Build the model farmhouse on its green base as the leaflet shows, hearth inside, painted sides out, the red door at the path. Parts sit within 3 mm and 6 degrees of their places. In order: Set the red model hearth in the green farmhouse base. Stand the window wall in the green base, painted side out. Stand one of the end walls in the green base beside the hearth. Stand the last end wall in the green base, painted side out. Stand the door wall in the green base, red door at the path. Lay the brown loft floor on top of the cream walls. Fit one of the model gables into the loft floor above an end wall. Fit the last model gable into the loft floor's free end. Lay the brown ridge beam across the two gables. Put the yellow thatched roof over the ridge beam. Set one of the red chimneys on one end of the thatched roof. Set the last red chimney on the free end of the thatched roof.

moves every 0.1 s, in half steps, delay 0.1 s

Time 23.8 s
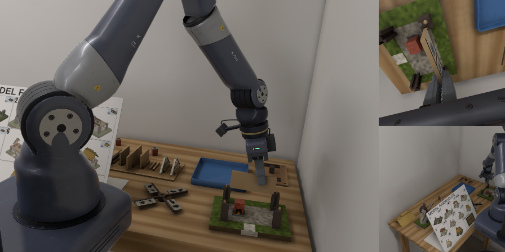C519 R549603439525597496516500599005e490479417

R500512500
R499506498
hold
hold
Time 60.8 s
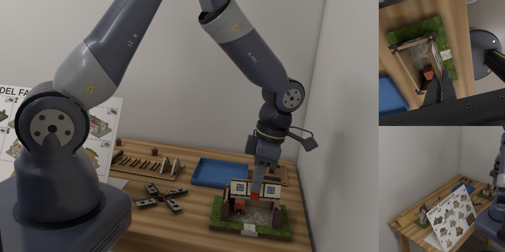C519 R540598421487599502482499402005e493477404

R498498501
hold
R497498502
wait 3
R499510503500498500500
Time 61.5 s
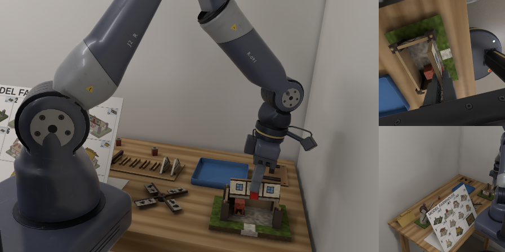C519 R540598421487599502482499402005e493477404

R498522504501498502500
R497522502
R497516499
R496510500
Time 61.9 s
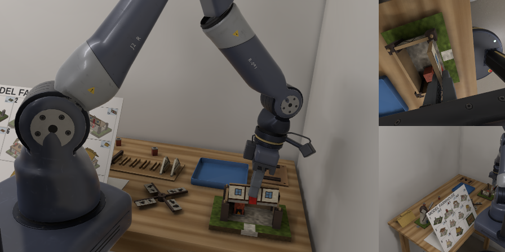C519 R539602422486599502483500401005e495479405

R494508501
R496512500
R497516499
R497510499
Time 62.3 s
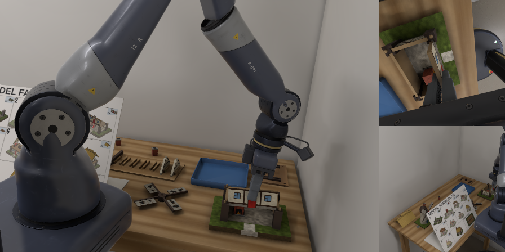C519 R539605422487599502483500401005e496480406

hold
hold
R498514501500500504500
R498528501501500509500
R498536501
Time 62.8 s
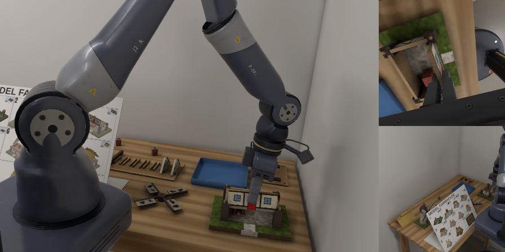C519 R539608422485599502483499401005e500483406

R497534499
R497528499
R497520499500500500514
hold
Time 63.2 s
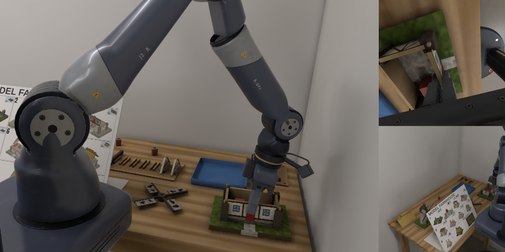C519 R539614422483598502483499401005e503487407

R498502501
hold
hold
hold
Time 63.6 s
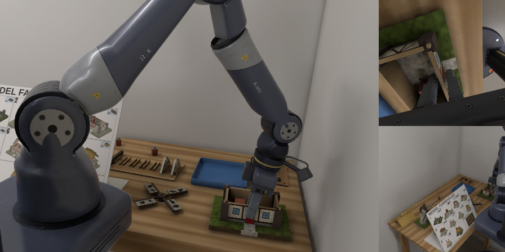C519 R539615422483598502483499401019e504487407

hold
hold
R499500498
hold
R499500498
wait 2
R500476500
R498456501501502502500
R501448509501512502500
R504456519502522503519
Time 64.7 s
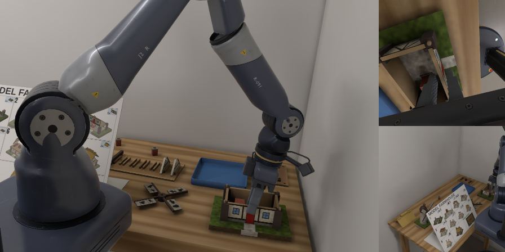C519 R539609422482598503481499402019e500483406

R506472529500530504500
R509488534501536506500
R508498537503536505500
R509502534503538505500
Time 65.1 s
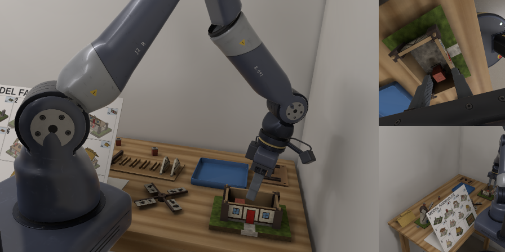C519 R541604428480598507462499407038e499483407

R509502534503538505500
R509502534503538505500
R507502535505538504500
R510502536504538502500
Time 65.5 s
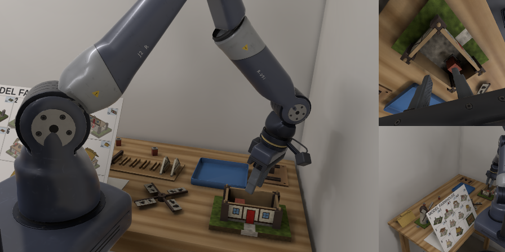C519 R543605435480597515437499422038e501485409

R510502536504538502500
R510502536505536504500
R511500533507536503500
R511500533505538501500
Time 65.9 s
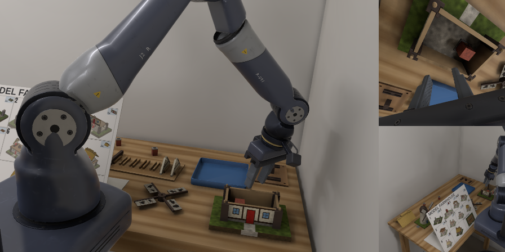C519 R545605444483596523418499443038e502486411

R511502533505538501500
R510502536505538501500
R512502535505538501500
R512502535505538501500
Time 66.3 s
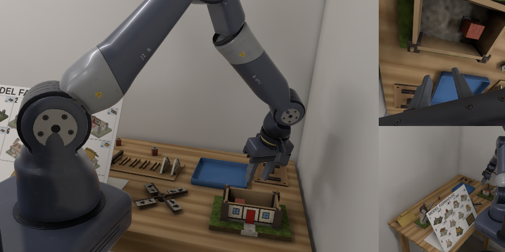C519 R548606451489594531405500468038e502487413

R511502533505538501500
R511500533507538500500
R512500532506538499500
R513500534506538499500
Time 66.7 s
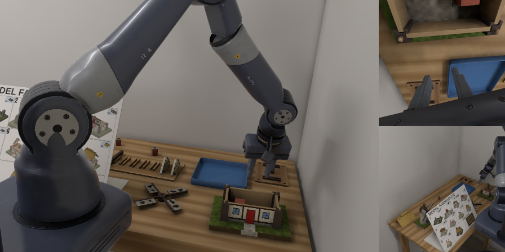C519 R551607459498593537400499497038e501488415

R513502534506538499500
R512502532506538499500
R512500532505538497500
R514500531505538497500
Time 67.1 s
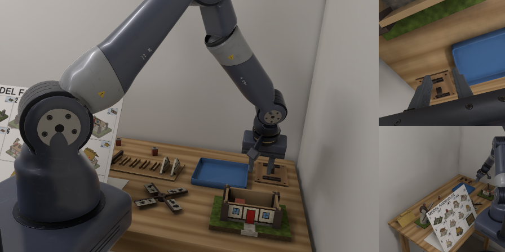C519 R554607467510591540403500526038e500488419

R514500531505538497500
R514500531505538497500
R512500532505538497500
R511502531507538496500
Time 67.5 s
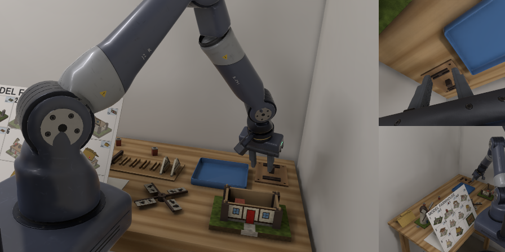C519 R557608475525589538417500555038e497489425

R513502530504538495500
R513500530504536495500
R511500531504536495500
R511500526504536495500
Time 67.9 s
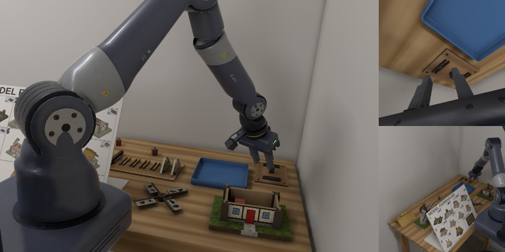C519 R560608481537587533433500574038e496491430

R511502526504538495500
R512502528502538496500
R513500530502538496500
R514500527503540493500
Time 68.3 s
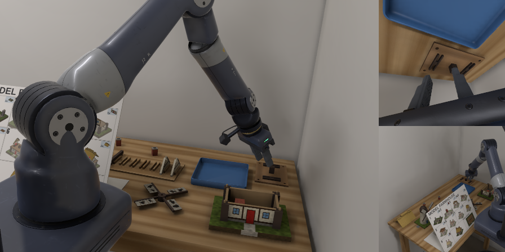C519 R563609488548585522458501591038e494495439

R513500525503540493500
R511500526501538495500
R511500526500538493500
R511502526500538493500
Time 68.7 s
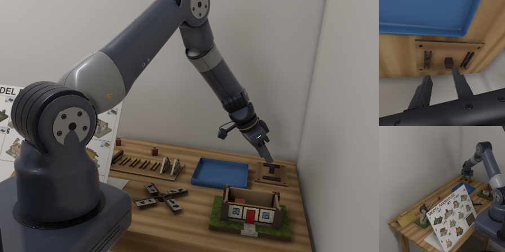C519 R566609494556582507487500599038e492502446

R510502524501538495500
R510504524500538496500
R510510520500530496500
R508514514500520496500
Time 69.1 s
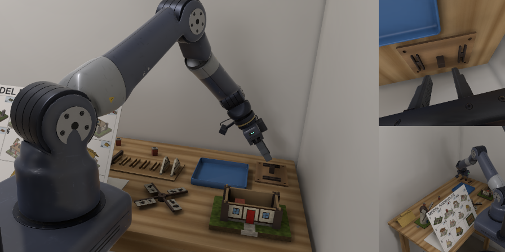C519 R568610499559580493512500599038e492509452

R507510503501510497500
R503504501499504498500
hold
hold
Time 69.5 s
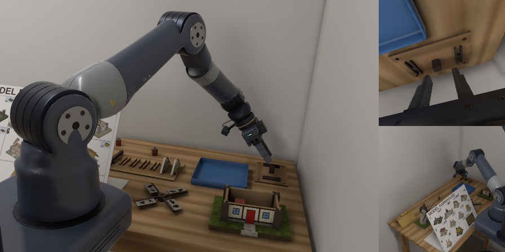C519 R569612501560579486522500598038e492515455

R507514489499500498500
R514530480501502497500
R516542484
R514538492
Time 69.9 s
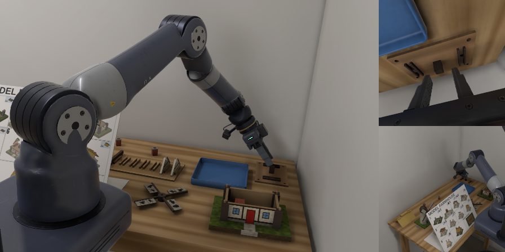C519 R571617498561578485523500597038e494519455

R507524496499500498500
hold
R497498499500500500500
hold
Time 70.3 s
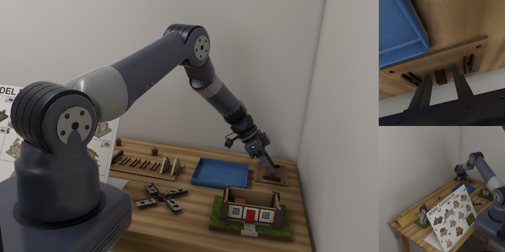C519 R573621498561578485523500597038e495522456

R500498500500500500470
hold
R499498498
hold
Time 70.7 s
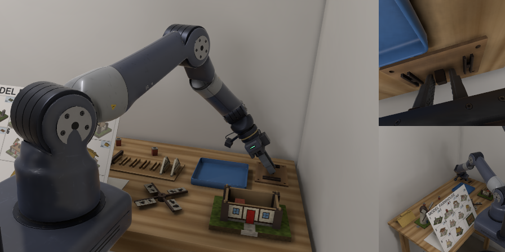C519 R573621498561578485523501597023e495522456

hold
hold
R499496498
R499486498
R499470498
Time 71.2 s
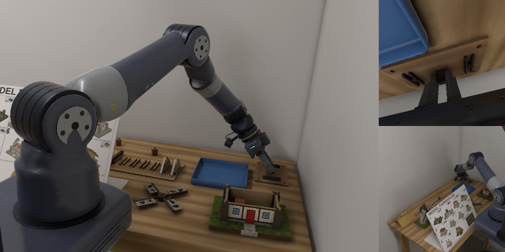C519 R573621498561578485523501597015e495522456

R496450493501492502500
R493434485502484503500
R490440476500474504500
R485458472500468504500
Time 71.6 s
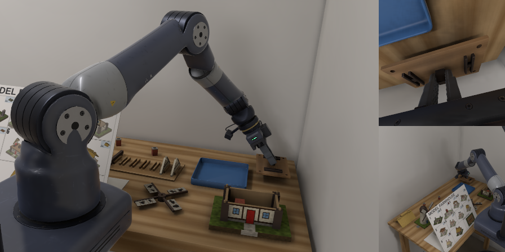C519 R572611497561579489517500599015e494512452

R484472470501464506500
R483478468501464506500
R482482466499464505500
R483486468499466505500
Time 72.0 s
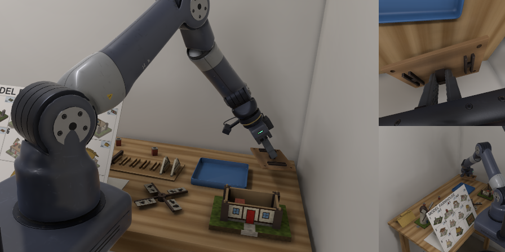C519 R569604490558581507487500599015e492496441

R483488468500466507500
R482488466499464505500
R480488463498464504500
R481490460498464504500
